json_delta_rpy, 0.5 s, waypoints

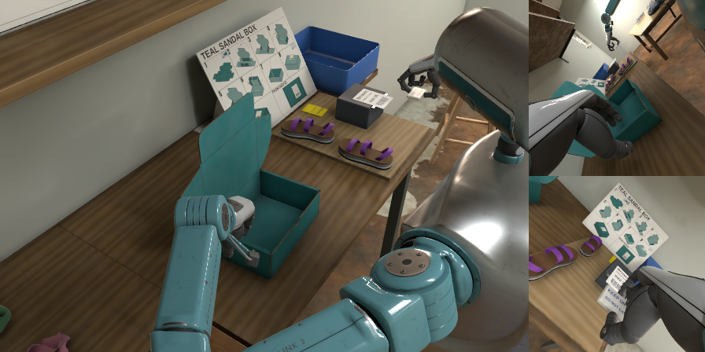R 445 -548 141, 0 0 -100, 99 16 0, 21, tips 17 22 106, 17 71 107, 6 45 64. L 408 212 172, 20 -8 -98, -32 93 -15, 40, tips 15 -19 125, 21 -74 126, 4 -74 125. Base. Camera -76 663 853, 53 -58 -62, -74 -67 -1

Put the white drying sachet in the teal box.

{"right": {"position": {"x": 21.6, "y": 185.6, "z": 12.0}, "rotation": {"roll": -0.8, "pitch": -0.5, "yaw": 24.9}, "grip": 0.07, "thumb": {"thumb_x": 0.3, "thumb_y": 3.2, "thumb_z": -0.8}, "index": {"index_x": 0.5, "index_y": -3.4, "index_z": -1.0}, "middle": {"middle_x": 0.0, "middle_y": 0.0, "middle_z": -0.1}}, "left": {"position": {"x": 0.2, "y": 0.1, "z": -0.2}, "rotation": {"roll": -0.1, "pitch": 0.0, "yaw": 0.0}, "index": {"index_x": 0.0, "index_y": -0.4, "index_z": -0.9}, "middle": {"middle_x": 0.0, "middle_y": 0.1, "middle_z": -0.2}}}
